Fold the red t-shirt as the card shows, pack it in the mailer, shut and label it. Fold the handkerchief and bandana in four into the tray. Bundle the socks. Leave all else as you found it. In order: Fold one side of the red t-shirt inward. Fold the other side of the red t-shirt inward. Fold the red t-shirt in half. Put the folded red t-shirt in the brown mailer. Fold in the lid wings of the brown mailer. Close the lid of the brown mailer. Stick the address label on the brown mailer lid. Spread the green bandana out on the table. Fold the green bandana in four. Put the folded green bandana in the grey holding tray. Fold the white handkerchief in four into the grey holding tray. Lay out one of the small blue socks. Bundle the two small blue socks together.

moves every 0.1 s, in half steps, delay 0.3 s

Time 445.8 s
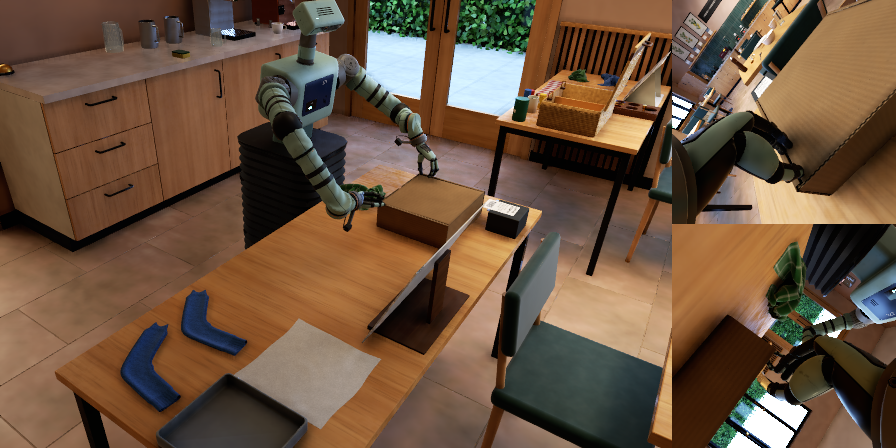C530 R544711655596524518482500598014t513526604i518553605m504553605e466641646 L592714721501600500422501563022t512479605i517445605m504444605e574684810

R494488500511514509500t500504500i500495500m500496500 L498494501t500517500i500483500m500476500
R494486500513518512500t500504500i500495500m500496500 L500488500t500518500i500483500m500475499
R493486501519522516500t500504500i500494500m500496500 L500482500t500518499i500483500m500482499
R490484501520524517500t500504500m500496500 L502480499t500516498i500486499m500488500
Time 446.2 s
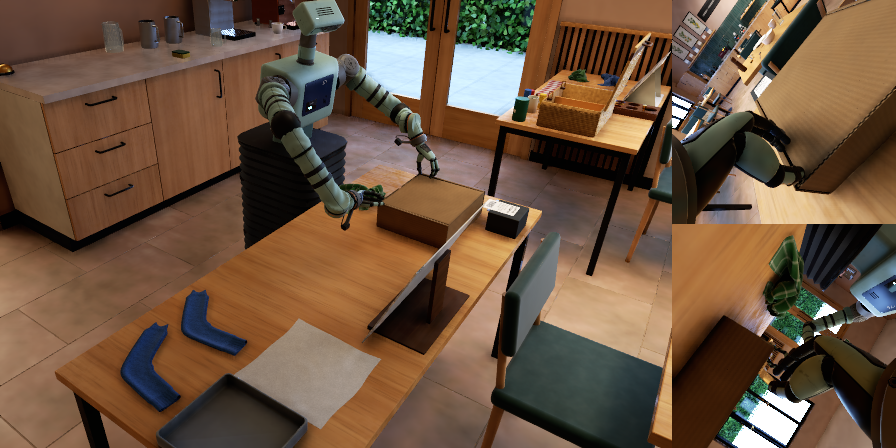C530 R543710655595527513489494599005t513530604i518548606m504549605e464640645 L592714722500600500422500562046t512489605i517431605m503430606e574684810

R493484501520524517500t500504500m500496500 L503480497i500491499
R496484501520524517500t500503499i499495499m500499500 L503482497m500498500
R497484503520524517500t501515494i498489495m500496498 L505484496
R497486503520524517500t502519492i498486494m500495497 L505484496
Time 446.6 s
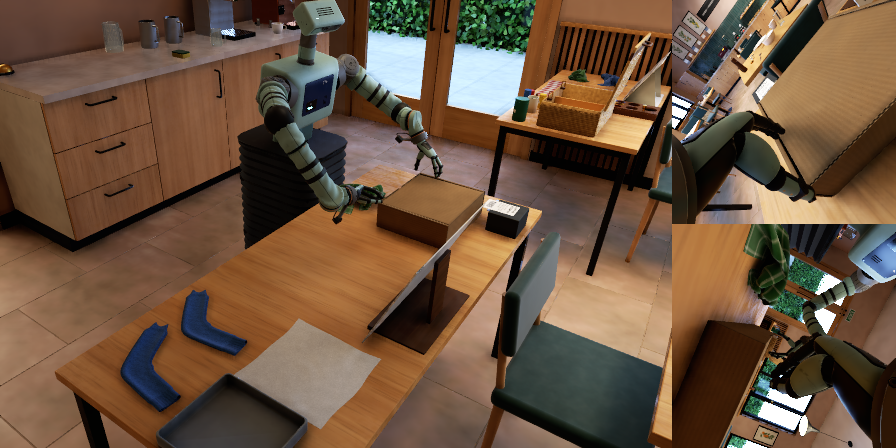C530 R542708654592538500508479597000t513534605i518543606m504544605e459635644 L593710721500600500422500562081t512509603i517412604m503410605e575683809

R500488503519524516500t501510497i499493497m500498499 L503486495
R500488503519524516500t502502500i500497499m500501501 L503488495
R501488504520524517500t501501499i500498499 L505488493499502498500
R504486505520524517500 L506488489497504497500
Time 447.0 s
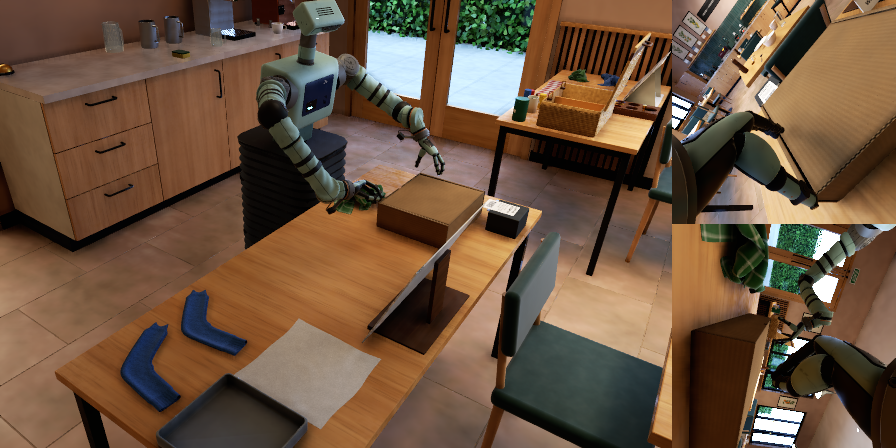C530 R541706653586551490530467590000t511537604i517542605m503542604e454631644 L594707719500600500422500562081t512511603i517412605m503411605e576681807

R504486505520524517500m500499500 L507488486496504495500
R503488503520524517500t501502499i500497499 L507488483493504495500
R504488505520524517500 L508488482493504495500
R505490506520524517500 L510488481495506494500
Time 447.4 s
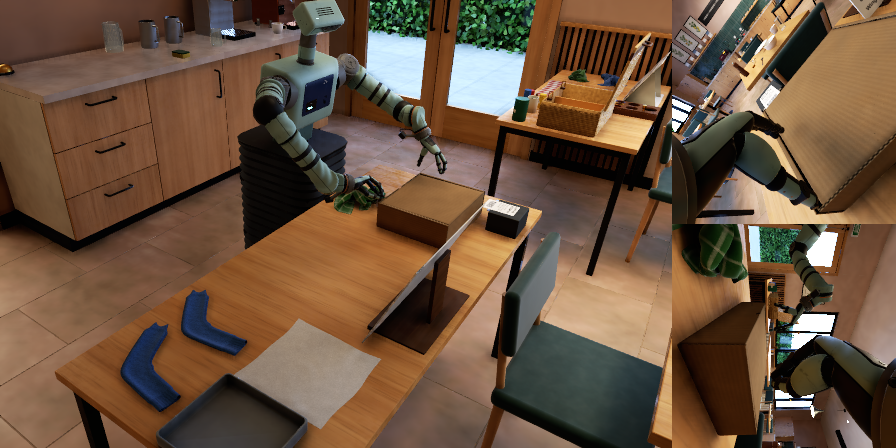C530 R542704653575564484551459576000t512536604i518543605m503543605e451628644 L595705716502600499423502564081t512511603i517412605m503411605e576680805

R507490505519524516500e489502499 L510488478492508494500
R505488503517526517500e493498501 L510490478491508492500
R507490505519526518500e498494501 L513490475491508492500
R508488506520524517500e503498500 L512488474491508492500
